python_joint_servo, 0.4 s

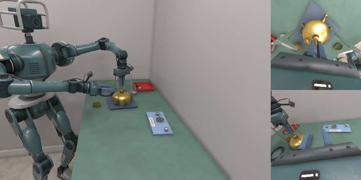R joints 89 25 -102 98 -4 -19 -85, 561 97 202, 58 79 -21, 81 -59 0, 40. L joints 111 52 -114 89 -77 83 11, 503 314 150, 0 0 -100, -38 -93 0, 10. Torso joints 408. Base. Camera 1127 -662 590, -43 82 -38, 88 48 4
right.servo_j([1.548, 0.434, -1.788, 1.712, -0.061, -0.340, -1.489])
right.gripper.move(0.040)
left.servo_j([1.943, 0.908, -1.998, 1.556, -1.341, 1.451, 0.195])
left.gripper.move(0.010)
torso.move(0.408)
base.move(0.000, 0.000, 0.000)

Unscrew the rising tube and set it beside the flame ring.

right.servo_j([1.545, 0.435, -1.787, 1.712, -0.064, -0.340, -1.489])
left.servo_j([1.974, 0.901, -2.045, 1.560, -1.319, 1.426, 1.174])
left.gripper.move(0.000)
torso.move(0.409)
